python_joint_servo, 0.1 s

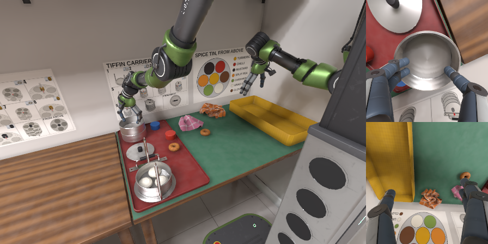R joints -17 -11 123 -44 -103 -93, 417 -202 261, 17 0 -98, -17 99 -3, 126, tips 0 -75 146, 12 74 147, -12 74 147. L joints 15 31 44 -34 -48 -123, 653 416 115, 0 0 -100, 58 82 0, 69, tips 0 44 145, 12 -43 146, -12 -42 147. Torso joints 802. Base. Camera -228 466 570, 80 -33 -50, -40 -92 -4
right.servo_j([-0.302, -0.195, 2.142, -0.771, -1.802, -1.618])
right.gripper.move(0.126)
right.move_thumb(0.000, -0.075, 0.146)
right.move_index(0.012, 0.074, 0.147)
right.move_middle(-0.012, 0.074, 0.147)
left.servo_j([0.254, 0.543, 0.773, -0.588, -0.838, -2.145])
left.gripper.move(0.069)
left.move_thumb(0.000, 0.044, 0.145)
left.move_index(0.012, -0.043, 0.146)
left.move_middle(-0.012, -0.042, 0.147)
torso.move(0.802)
base.move(0.000, 0.000, 0.000)

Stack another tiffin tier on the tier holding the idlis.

right.servo_j([-0.304, -0.195, 2.143, -0.772, -1.802, -1.616])
left.servo_j([0.255, 0.544, 0.770, -0.589, -0.835, -2.143])
left.move_middle(-0.012, -0.043, 0.147)
torso.move(0.778)
